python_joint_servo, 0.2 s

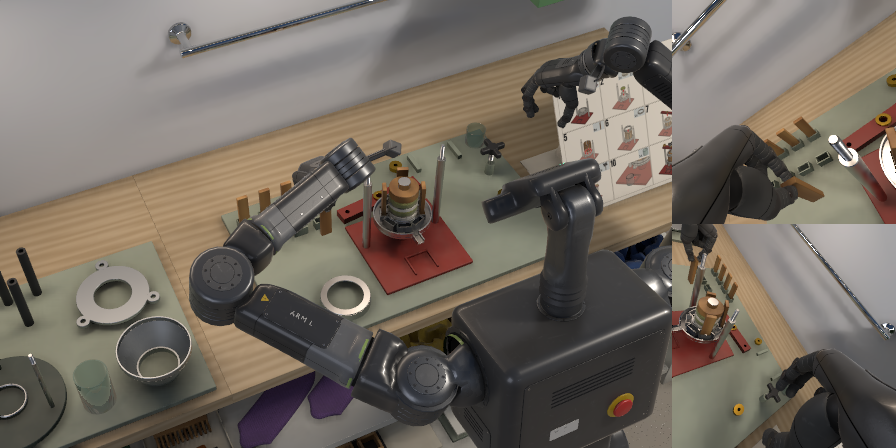R joints 107 63 -58 109 96 -91 19, 460 -259 283, 0 0 -100, 87 50 0, 43, tips 15 18 124, 23 76 125, 6 76 125, -9 40 66, -21 39 59. L joints 116 44 -93 111 68 -83 75, 536 159 163, 2 0 -100, -99 -10 -2, 0, tips 15 -39 125, 16 -57 126, 7 -45 65, -10 -42 58, -22 -41 53. Torso joints 190. Base. Camera -571 635 1434, 61 -28 -74, -42 -91 -1
right.servo_j([1.874, 1.096, -1.012, 1.895, 1.668, -1.585, 0.324])
right.gripper.move(0.043)
right.move_thumb(0.015, 0.018, 0.124)
right.move_index(0.023, 0.076, 0.125)
right.move_middle(0.006, 0.076, 0.125)
right.move_ring(-0.009, 0.040, 0.066)
right.move_little(-0.021, 0.039, 0.059)
left.servo_j([2.021, 0.763, -1.630, 1.943, 1.188, -1.441, 1.304])
left.gripper.move(0.000)
left.move_thumb(0.015, -0.039, 0.125)
left.move_index(0.016, -0.057, 0.126)
left.move_middle(0.007, -0.045, 0.065)
left.move_ring(-0.010, -0.042, 0.058)
left.move_little(-0.022, -0.041, 0.053)
torso.move(0.190)
base.move(0.000, 0.000, 0.000)

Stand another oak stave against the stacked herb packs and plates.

right.servo_j([1.876, 1.095, -1.012, 1.892, 1.667, -1.586, 0.323])
right.move_little(-0.022, 0.039, 0.060)
left.servo_j([2.104, 0.709, -1.584, 2.110, 1.268, -1.632, 1.565])
left.move_thumb(0.016, -0.048, 0.122)
left.move_index(0.017, -0.049, 0.123)
left.move_middle(0.007, -0.045, 0.064)
left.move_ring(-0.010, -0.041, 0.058)
left.move_little(-0.021, -0.041, 0.053)
